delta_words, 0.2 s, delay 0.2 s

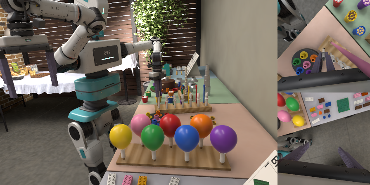R -352 140 611, 0 100 0, -56 0 -83, 128. L 105 408 1268, 0 100 0, 73 0 69, 15. Base. Camera 550, -2 29 96, 100 8 0

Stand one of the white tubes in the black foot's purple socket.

R right 0 L right 6 up 31 near 71 ccw 1 close 15 B500500500
